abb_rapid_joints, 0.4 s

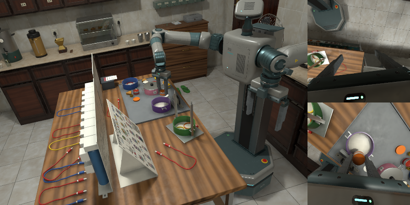R joints 102 47 -103 113 -84 83 44, 556 -239 124, 0 -1 -100, 36 -93 0, 47. L joints -19 123 22 100 121 -85 21, 506 501 305, 0 0 -100, 0 100 0, 128. Torso joints 688. Base. Camera 1219 963 915, -37 -76 -53, -86 49 -11
T_ROB_R: MoveAbsJ [102.4,46.5,-102.8,113.1,-83.8,83.5,44.4], vmax, fine, tool0;
T_ROB_R: g_MoveTo 47.3;
T_ROB_L: MoveAbsJ [-18.7,123.0,21.9,100.2,120.6,-84.6,20.5], vmax, fine, tool0;
T_ROB_L: g_MoveTo 128.0;
Set_torso [687.7];
Set_base [0.0,0.0,0.0];

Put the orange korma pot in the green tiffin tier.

T_ROB_R: MoveAbsJ [102.0,32.5,-100.9,112.2,-82.1,82.4,65.2], vmax, fine, tool0;
T_ROB_R: g_MoveTo 37.4;
T_ROB_L: MoveAbsJ [-18.6,122.9,21.9,100.3,120.6,-84.6,20.5], vmax, fine, tool0;
Set_base [0.0,-0.2,0.0];
